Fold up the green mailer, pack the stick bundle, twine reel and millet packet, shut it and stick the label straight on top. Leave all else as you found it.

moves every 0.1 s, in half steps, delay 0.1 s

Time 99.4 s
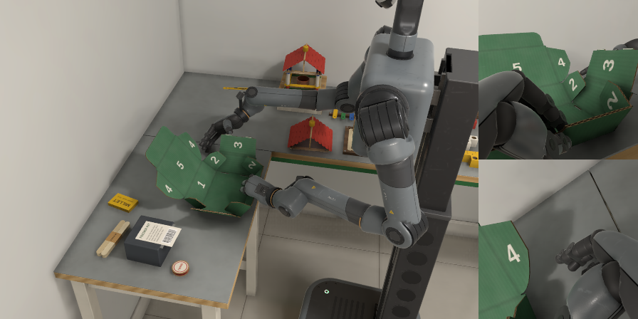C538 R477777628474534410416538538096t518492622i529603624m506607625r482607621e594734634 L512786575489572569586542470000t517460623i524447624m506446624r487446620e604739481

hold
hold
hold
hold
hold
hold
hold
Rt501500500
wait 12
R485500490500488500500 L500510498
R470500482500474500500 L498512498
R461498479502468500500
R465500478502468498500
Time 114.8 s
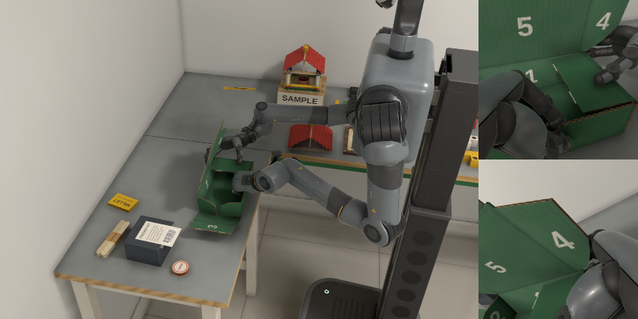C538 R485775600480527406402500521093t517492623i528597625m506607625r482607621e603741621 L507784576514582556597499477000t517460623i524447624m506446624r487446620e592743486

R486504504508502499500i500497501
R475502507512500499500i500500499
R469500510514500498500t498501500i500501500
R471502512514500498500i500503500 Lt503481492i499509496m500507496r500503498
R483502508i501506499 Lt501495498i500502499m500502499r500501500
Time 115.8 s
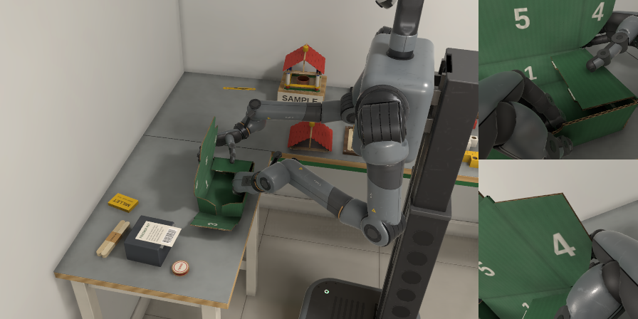C538 R479775602481537409402500521096t518491622i529606624m506607625r482607621e598739624 L507786576515582555597498477002t517463623i524445624m506444624r487444620e592743486

Lt500514500i501488500m500488500r499490500
L500500500i501488501m500488501r499489501
Lr499492501
Rt497501500 Lm500497500
Lt499500501
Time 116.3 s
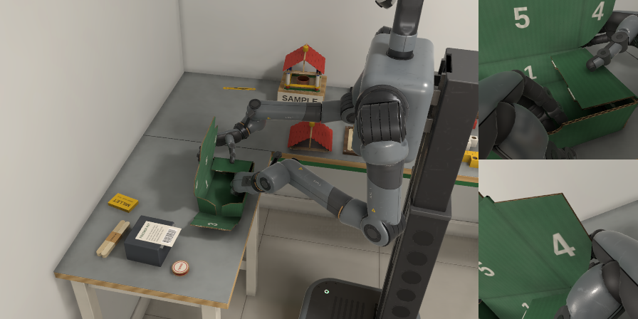C538 R478775602481537409402500521096t518491622i529606624m506607625r482607621e598739624 L507786576515582555597498477029t517476623i526431625m506430625r485431621e592743486

L498494500
Rt496502500 L498478500e488500485
L498460500e476500471
L498450496e474498467
L499446492e483498476
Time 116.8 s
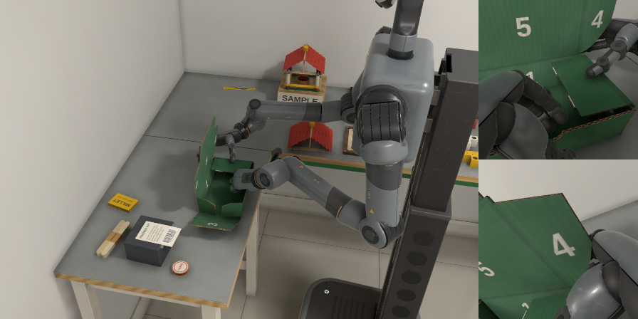C538 R478775602481537409402500521096t518491622i529606624m506607625r482607621e598739624 L507781576515582555597498477030t516477624i526430625m506430625r485430621e590743483

L501444490
L501446492
L500458496
L489470509498498502500t500501500i500498500m500499500r500499500
L465478543491488505500e455510540
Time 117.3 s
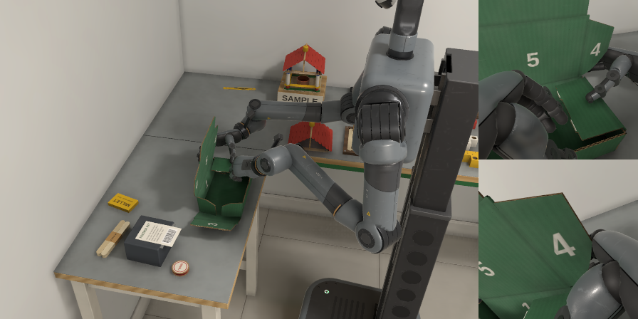C538 R479775602481537409402500521096t517491622i529606624m506607625r482607621e598739624 L507767574515582555597498477030t516476624i526430625m506430625r485430621e587742480

L449490573483478508500e416510557
L446516585481474512500e404502556
L457534574483476512500e417494547
Rt497502500 L477524539491486507500e453494528
hold
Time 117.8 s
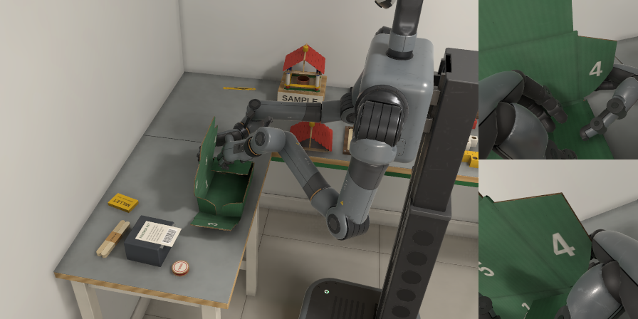C538 R478775602481537409402500521096t517491622i529606624m506607625r482607621e598739624 L495768590499589545600504495032t516477624i526428625m506429625r485429621e568743492

Rt497502500
hold
hold
Rt498501501
hold
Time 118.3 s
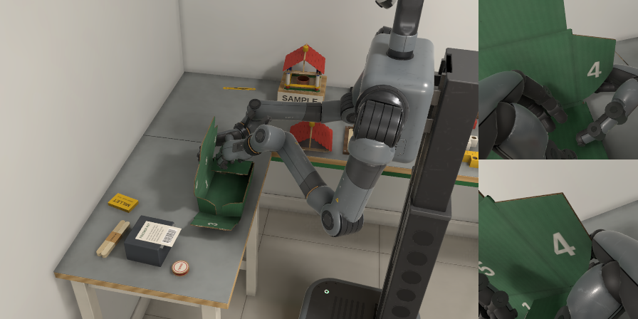C538 R478775602481537409402500521096t517492622i529606624m506607625r482607621e598739624 L494769591497590544600505497032t516477624i526428625m506429625r485429621e567743493

hold
Rt498501499
hold
hold
hold
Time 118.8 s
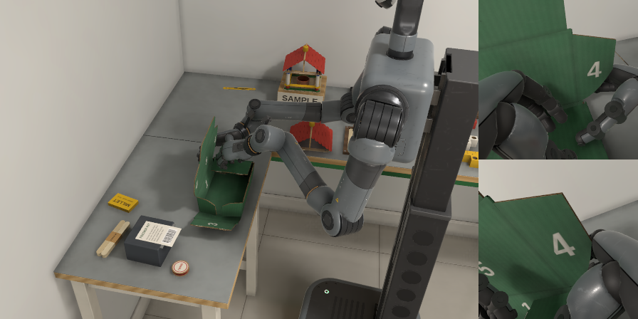C538 R478775602481537409402500521096t517492622i529606624m506607625r482607621e598739624 L494769591497590544600505497032t516477624i526428625m506429625r485429621e567743493

hold
hold
Rt499501501
hold
Rt499501500
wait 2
Rt498501500 L506518503e491498491
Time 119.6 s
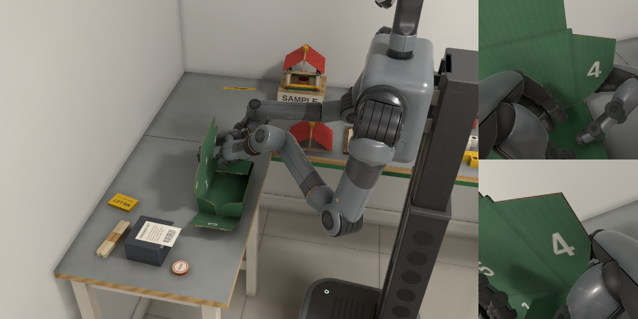C538 R478775602481537409402500521096t518491622i529606624m506607625r482607621e598739624 L494769591497590544600505497032t516477624i526428625m506429625r485429621e567743493

L509536507498498500500e480496486
L502542504494498501500e468492488
R500502504 L494540503488500501500e463490495
R507496525t498500500 L492540501486500500500e470494506
R512488547500498500500t500496500 L492540501486498500500e483498512
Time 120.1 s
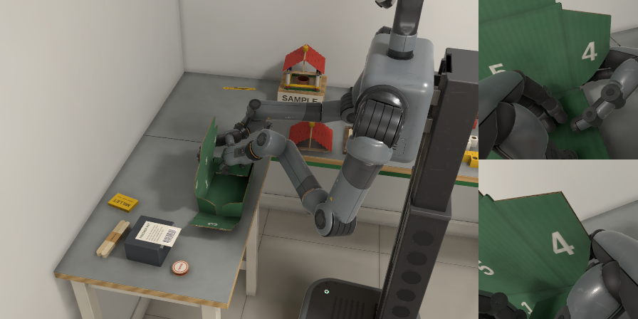C538 R479775603481537409402500521096t516492622i529606624m506607625r482607621e598739624 L495777592496592540600506497033t517478624i526428625m506429624r485429621e561741491

R513498553t501495500 L496534500
R510514545500498500500 L500522502
R505528526 L500512500t500501500
R500530504 L500506500
R496522484 L500508502
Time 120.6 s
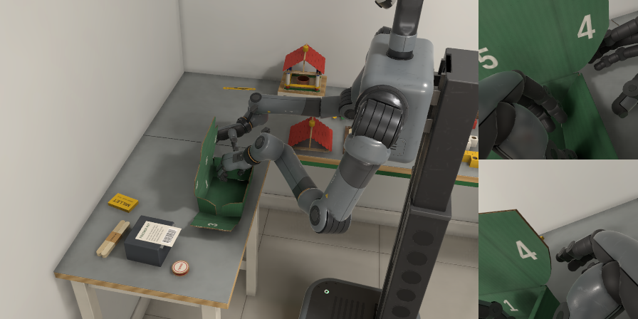C538 R481777614482537409402500520096t517487622i529606624m506607625r482607621e597738628 L494784592496594534600505498032t516477624i526428625m506429624r485429621e559741493

R495510476 L502512502
R498502484 Lt501501500
L500504502
hold
L500500502t502501500
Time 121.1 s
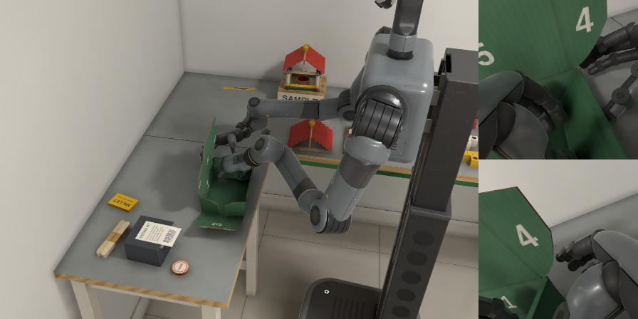C538 R481780610482537409402500519096t517487622i529606624m506607625r482607621e596738627 L494785592496594534600505497033t516478624i526428625m506429624r485429621e559741493

hold
L502500502
L503506512494494501500e486494516
L505514522488490499500t502501500e472490532
L503514524486492500500t502501500e475492539
Rt501501501 L503512522486496500500
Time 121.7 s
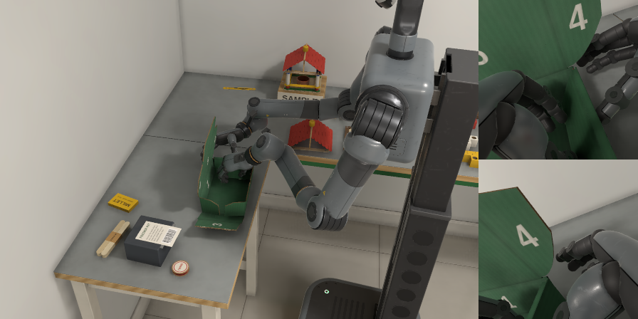C538 R481780610482537409402500519096t517487622i529606624m506607625r482607621e596738627 L495787594495595530600505501033t517478623i526428625m506429624r485429621e556740496

R498500498 L502510518490498499500
L502506520
R495500495 L505502526498500500500
R495500495 L506500532t504500501
Rt503504502 L506498535
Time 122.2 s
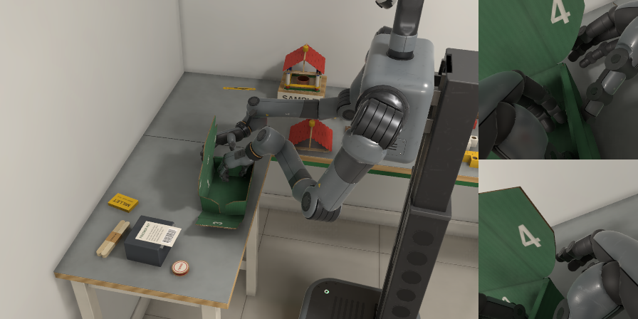C538 R480780611483538409402500519096t515485621i529606624m506607625r482607621e595737627 L495789598494597522600505503033t515478623i526429625m506429624r485429621e554739504

Rt504505502 L506496535t505500501
L506496530
Rt505506502 L505494524i500501499
Rt506508503 L504498516t506500500
Rt507509503 L503502508
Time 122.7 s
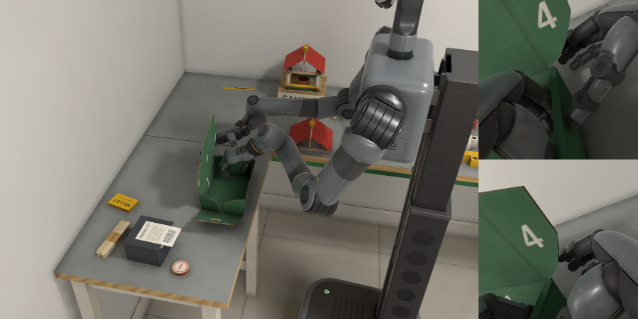C538 R480779612484538409402500518096t514483620i529606624m506607625r482607621e594737628 L496789603494598521600505503033t514478624i526429625m506429624r485429621e554738508

L502506504t507500500
Rt508510504 L502510502t507501501
Rt508510504 L502512500t507501501i500501500
Rt509510504 L500512496
R497502488 L499506488t506502501i500501501
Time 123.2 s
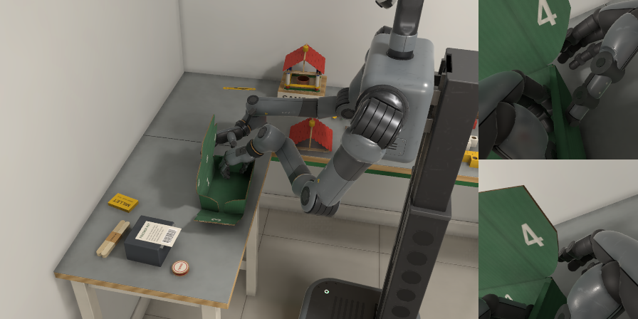C538 R481780612484538409401500517096t515486621i529606624m506607625r482607621e594737628 L496790602494597522600505502032t516477623i526429624m506429624r485429621e554739507

R497500492 L499500478
R498498496 L497494462e493502459
R498498500 L496488452t502503500e477496446
R500500502t499498500 L498492466t498501500i500499500e481494460
Rt495494498 Lt495500499
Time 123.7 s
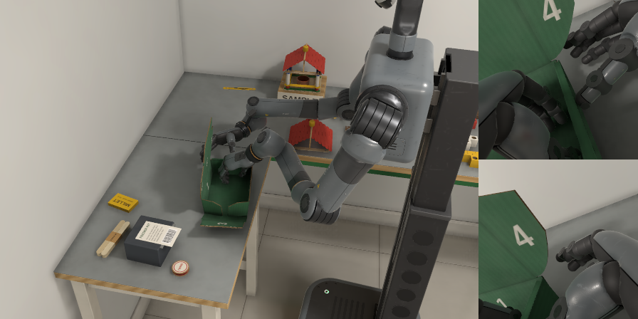C538 R480780611482537409402500519096t523494624i529606624m506607625r482607621e595738627 L495789594494597522600505502033t522479624i526429625m506429624r485429621e552739499

Rt495494498 L500500500t495499499
hold
Rt498498499
hold
hold
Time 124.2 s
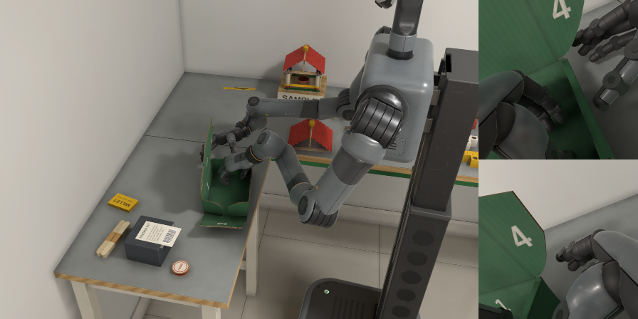C538 R480780611482537409402500520096t518488622i529606624m506607625r482607621e595738627 L495789593494597522600505502033t517478623i526428625m506429624r485429621e551739497

R502498500
hold
hold
hold
hold
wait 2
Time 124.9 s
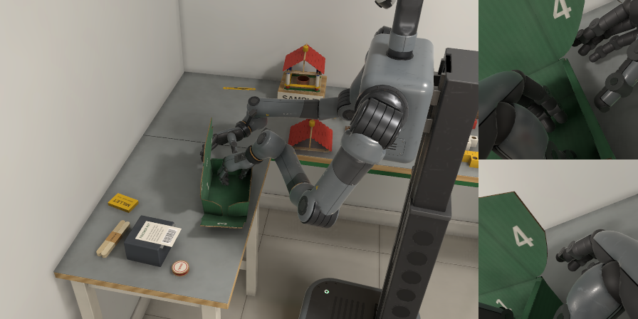C538 R480779611482537409402500520096t517487622i529606624m506607625r482607621e596738627 L495789593494597522600505502033t517478623i526428625m506429624r485429621e551739497

hold
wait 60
R496488502 L504468465510502499500t500505500i500495499m500494500r499494500
R493478505 L506434433518502500500t500511500i501490500m500489500r499489500
R492470499 L508420416522502499500t500515500i501485500m500485500r499486500e523494394
R493470491 L510422418524504497500t500517500i502483500m500483500r499484500e523486396
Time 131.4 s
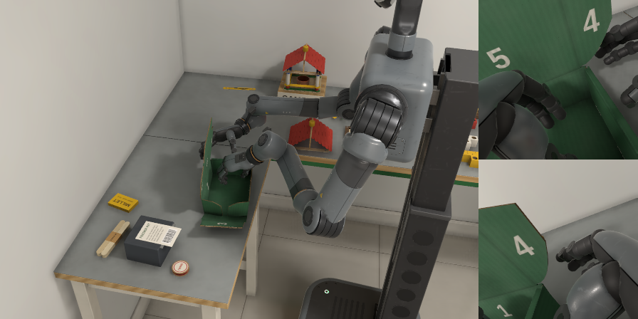C538 R479777612482537409402500520096t517487622i529606624m506607625r482607621e596737627 L496780584495595530600505502048t517485623i526421625m506421625r485421621e554739488

R494474487 L508428416524504497500t500514500i501487500m500487500r499487500e529478396
R498484482 L505434413522502497500
R498498480 L506446405522502497500
R498512480 L506458405520502500500
R499520488 L505476439512502501500
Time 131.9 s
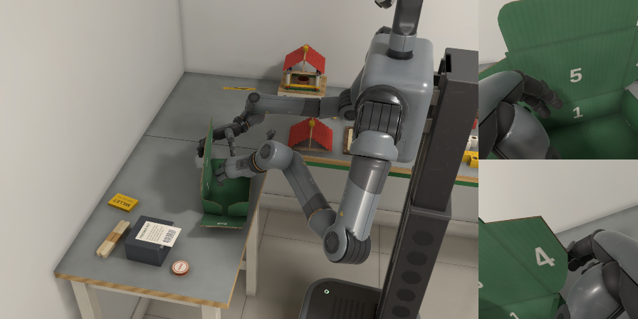C538 R478773608482537409402500520096t517487622i529606624m506607625r482607621e597738627 L498762561498587550600502500080t517501623i528406625m506406625r483406621e563732459

R500522496
R500522502 L498500502
R500524502
R502526500t495501500
R502526500t492501500
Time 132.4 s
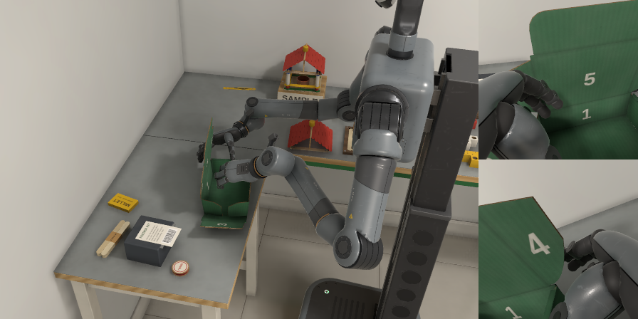C538 R478777607482537409402501520096t525486622i529606624m506607625r482607621e595738626 L498760556498585553600503499080t517502623i528406625m506406625r483406621e567728451

R502526500t491502500
R502528500t488502501
Rt485503501
Rt482504501
Rt480505501
